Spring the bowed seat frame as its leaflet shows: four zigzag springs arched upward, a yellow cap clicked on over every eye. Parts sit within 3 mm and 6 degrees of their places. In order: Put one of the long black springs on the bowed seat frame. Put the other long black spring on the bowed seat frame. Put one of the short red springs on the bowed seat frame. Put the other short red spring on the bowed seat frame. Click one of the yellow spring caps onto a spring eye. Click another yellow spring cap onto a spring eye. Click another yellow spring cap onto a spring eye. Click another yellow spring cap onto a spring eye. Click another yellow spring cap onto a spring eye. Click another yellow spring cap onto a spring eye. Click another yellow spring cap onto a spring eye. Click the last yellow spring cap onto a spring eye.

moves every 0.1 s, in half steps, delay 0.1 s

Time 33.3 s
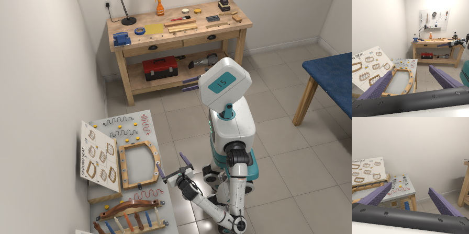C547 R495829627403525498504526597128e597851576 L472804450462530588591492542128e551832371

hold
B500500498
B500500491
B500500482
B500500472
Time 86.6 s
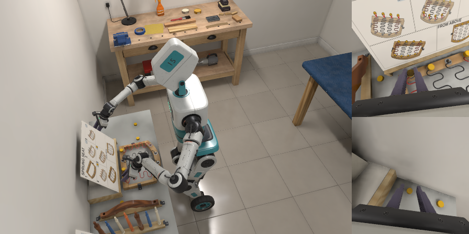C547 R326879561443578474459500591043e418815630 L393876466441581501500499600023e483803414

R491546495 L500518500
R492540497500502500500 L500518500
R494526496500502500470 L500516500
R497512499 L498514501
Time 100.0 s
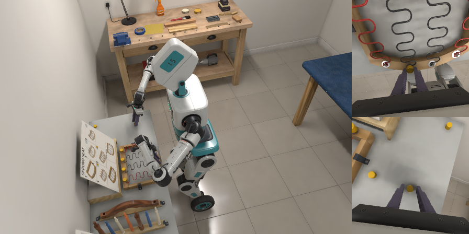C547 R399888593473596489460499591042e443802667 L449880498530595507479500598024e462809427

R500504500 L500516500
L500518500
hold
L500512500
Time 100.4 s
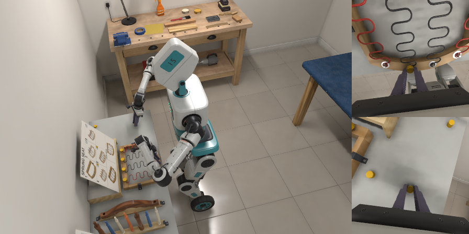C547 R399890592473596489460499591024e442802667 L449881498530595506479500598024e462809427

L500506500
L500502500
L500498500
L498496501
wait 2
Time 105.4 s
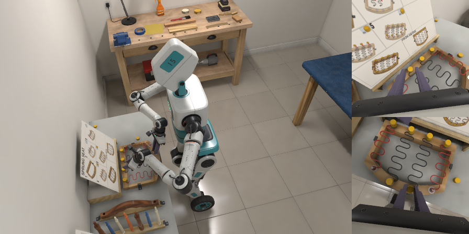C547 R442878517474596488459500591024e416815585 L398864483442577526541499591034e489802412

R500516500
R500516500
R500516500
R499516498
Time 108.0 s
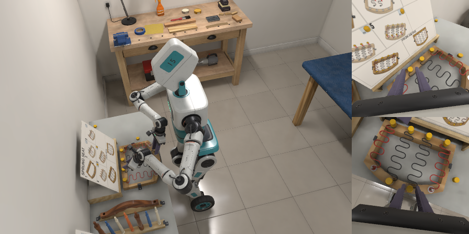C547 R442876517473596488459500591035e415815586 L398863483442577526541499591034e489802412

R427476546496496506500 L501498508500502500508
R413486555494496507500 L502494530497506499500
R411490556495496509500 L507488554497508497500
R411492556497496508500 L510484579496512495500
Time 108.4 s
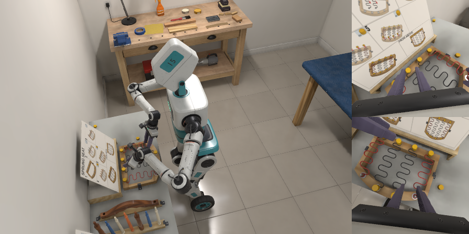C547 R428871526470594485457501590042e411809602 L398863486443577527543500590034e487802412

R411494556497496508500 L512486594495514494500
R409494557495496509500 L513490602495516494500e417508540
R409494557495496509500 L514498603495516494500e416508547
R411494556495496509500 L513506602495516494500e418514557
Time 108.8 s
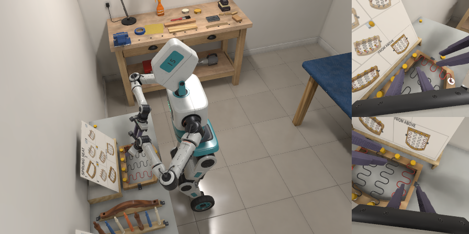C547 R406870540464591480454501589042e413805624 L401860508450581530553501585042e472805419

R411496556495496509500 L512516600497516493500e425518563
R409500557495496509500 L512522600497518493500e430518569
R409502557495496509500 L513530597495518494500e436514571
R409502557495496509500 L514536595496516495500
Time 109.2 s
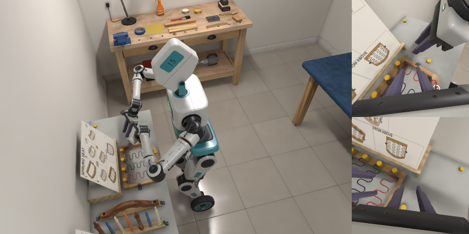C547 R386869553459588476451501587042e420802642 L404864530458585533564501577042e454808433

R411504556495496509500 L513540591496516495500
R413506555497496508500 L514546588497516493500
R411508556495496509500 L511544578498514495500
R411510556495496509500e517494523 L509536559498510496500
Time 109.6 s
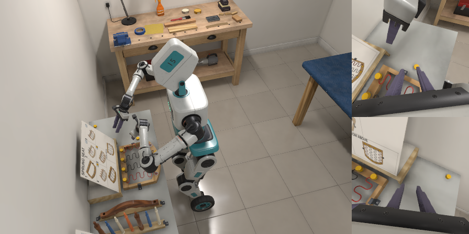C547 R367870565455585472448501585042e426800651 L407873550466588535572500569042e444813451

R413512555495496509500e511494515 L506522537499506498500
R413512555495496509500 L503510516
R413514555495496509500
R411514556495496509500
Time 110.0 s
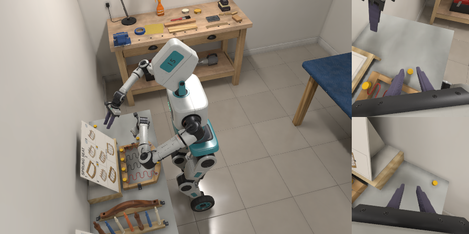C547 R347873578451581467445501583042e428800655 L408878557469588535575500566042e441816459

R413514555495496509500
R415514554497496508500
R421512549497496508500
R440510536496498506500
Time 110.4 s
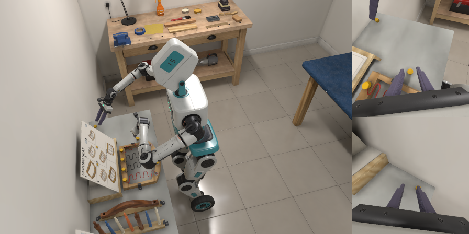C547 R330876589448577463443500582042e427803652 L408878557469588535575500566042e441816459

R462506524498498505500
R484502509
hold
hold
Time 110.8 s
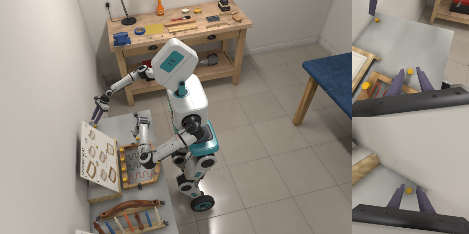C547 R321877594446574461441500581042e425807648 L408878557469588535575500566042e441816459

R499500498
hold
hold
hold
L496514502
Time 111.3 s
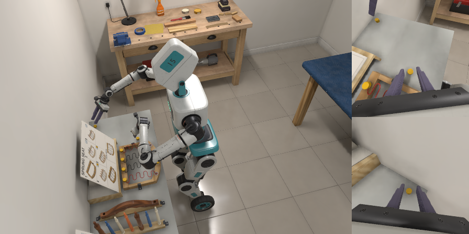C547 R321877594446574461441500581042e425807648 L408878557469588535575500566042e441816459

L493530503
L492542506
L490546507
L492540506
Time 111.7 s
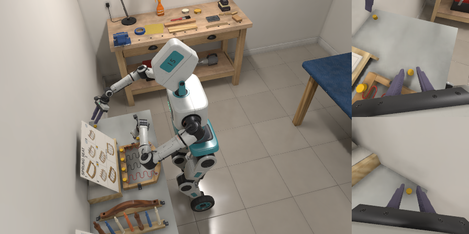C547 R321877594446574461441500581042e425807648 L407885558469588535575500566042e442819460

L497528503
L498514501
hold
hold
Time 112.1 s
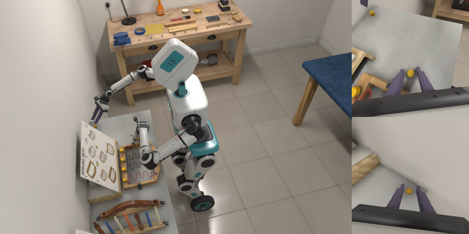C547 R321877594446574461441500581042e425807648 L406890559469588535575500566042e442822462

L500500500500500500470
hold
hold
hold
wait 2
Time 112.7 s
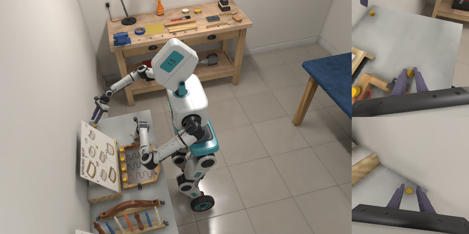C547 R321877594446574461441500581042e425807648 L406890559469588535575500566024e443822462

L500496500
L502480499500498500500
L506462495500494500500
L519450483498484501500e493478490
